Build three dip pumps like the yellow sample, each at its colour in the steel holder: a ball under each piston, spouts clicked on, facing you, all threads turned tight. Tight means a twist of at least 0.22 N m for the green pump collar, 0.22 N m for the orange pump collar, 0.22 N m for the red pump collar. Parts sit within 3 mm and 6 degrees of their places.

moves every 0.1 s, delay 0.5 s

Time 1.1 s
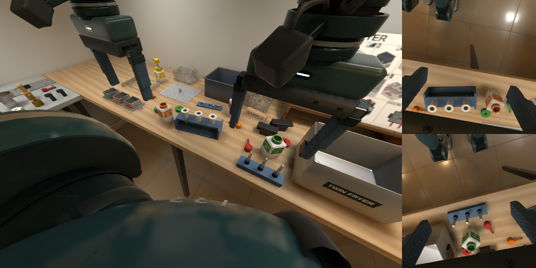C547 R526546289499600500417500556110e592503254 L457542322500600501417499556110e389505295

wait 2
R500501500e501498501 L500501500e499499501
Re502495501 Le498497503
Re502493502 Le497496504
Re503492503 Le497495504
Re503491503 Le497494505
Re503490503 Le497494505
Re503489503 Le497493504
Re502489503 Le497492503
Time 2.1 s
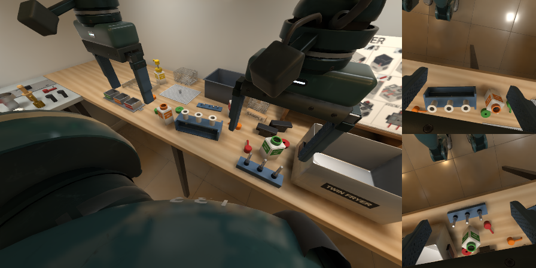C547 R526549289499600500417500556110e592504255 L457545322500600501417499556110e389508296

Re502490502 Le497493503
R500500500e502492502 Le498493502
R501499500e501494502 L500499500e499493501
Re501496501 Le499495500
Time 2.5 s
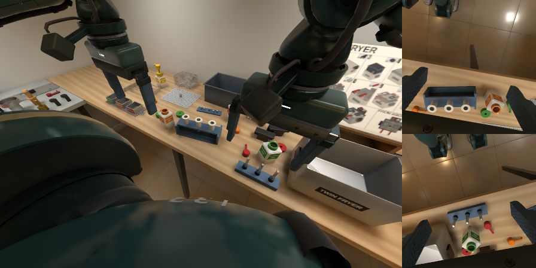C547 R526557289499600500417500556110e593508256 L457553322500600501417499556110e387513298

hold
hold
hold
hold
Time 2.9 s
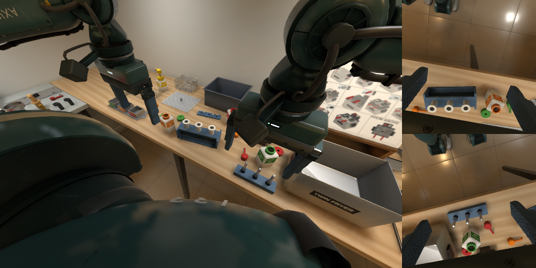C547 R526564289500600500417500556110e594511257 L457560322500600501417499556110e386516299

L500500501
L500500503500499499500
L501500506499499497500
L502500510499498496500e499510504
L503500514498498494500e499517508
L504502519497497492500e499520509
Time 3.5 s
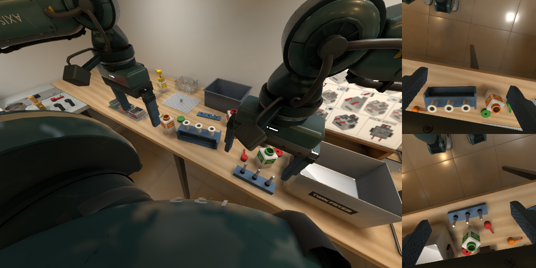C547 R526565289499600500417500556110e594511257 L457560322500600501417500556110e386516299

L505504523497497491500e500519509
L507506526497497491500e502521512
L508507529497497491500e505524516
L510510531497498492500e508526520
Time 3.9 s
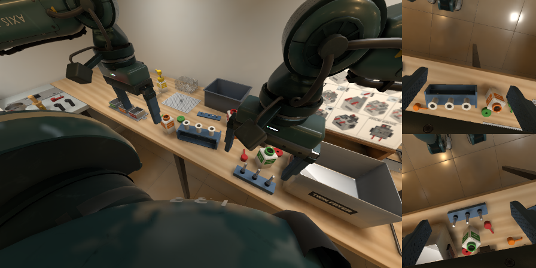C547 R526564289499600500417500556110e594511257 L458560325505600499416504554110e386521300

L512513533496499493500e512525522
L515516534496499494500e515523524
Re499499500 L517518534497500496500e519519525
L519518533498501498500e522514527
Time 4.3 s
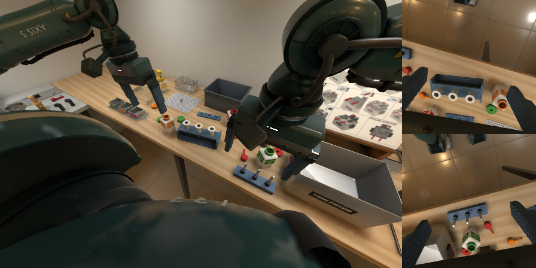C547 R526564289499600500417500556110e594511257 L461563336518598495415518550110e387530306

R500500500 L522518534499502500500e526509528
L522518532500503502500e527503527
L520516531501503504500e527498524
L517512530502502506500e529495523
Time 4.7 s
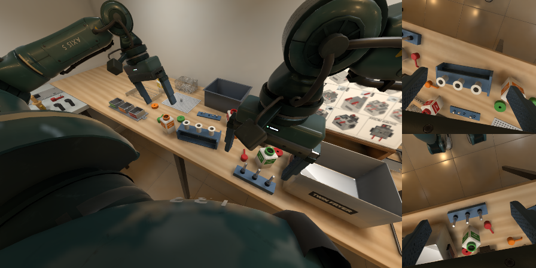C547 R526564289499600500417500556110e594511257 L466569350528595489417530547110e393541316

L515509528504502508500e528492520
Re499499500 L512506526505502509500e526488516
L509503525505502509500e525485513
L506499524506501508500e521485510
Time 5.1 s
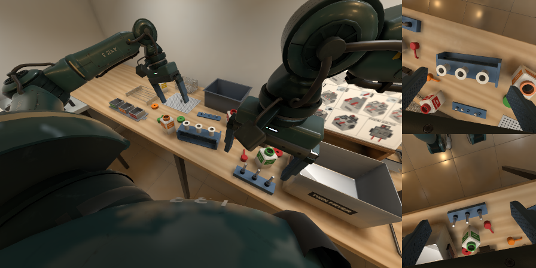C547 R526565289499600500417500556110e594511257 L476577364526595486419530550110e406542328

L504497521506501507500e517487507
L501496517505501507500e514488505
L500495514504500506500e512491504
L500496510504500504500e507493502
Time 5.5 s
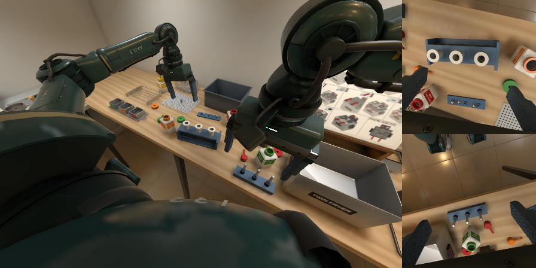C547 R526565289499600500417500556110e594511257 L482580376514599490417517554110e418538335

L500498505e505495502
hold
L500500500500500500500
hold
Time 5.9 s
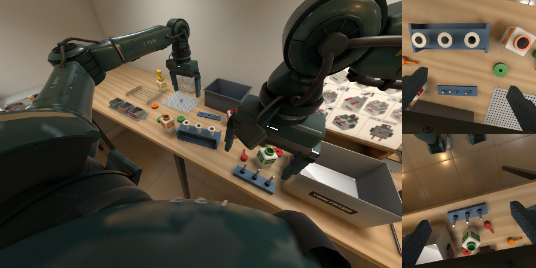C547 R526565289499600500417500556110e594511257 L483578385503600498417503556110e425532338

hold
R503511507500501500460 L503500505501489498460
R507523515500502500460 L506499510502477496460
R511532521500503500460 L509497513501469494460
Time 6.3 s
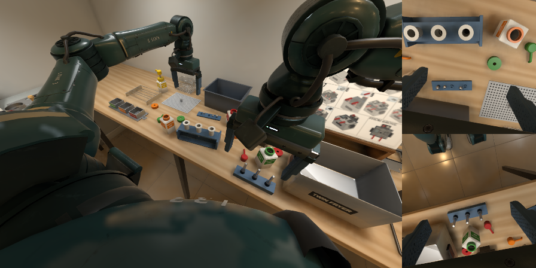C547 R526564289499600500417500556110e594511257 L483577387500600501417500556110e426531338

R513538525500503500460 L511496515501464493460
R514541526500503500460 L511494516500462492460
R513541526501503500460 L511492516500462491460
R513541526501504500460 L511493516499462490460
R514541526500504500466 L510497516498462490500
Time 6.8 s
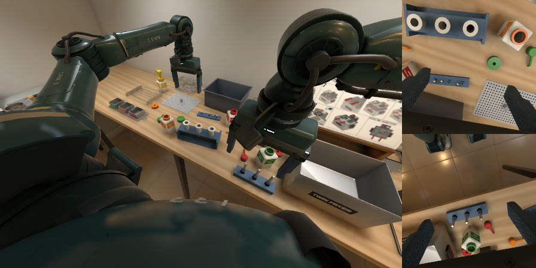C547 R528571293500600500418500558093e595516258 L485577390504600503407502536094e427531339

R514540526500503500500 L510505516497462489500
R512538525501503500500 L511513516496462489500e504504502
R509530519 L511523516494463488500e504508502
R507520513501502500500 L511531517494463487500e503513502
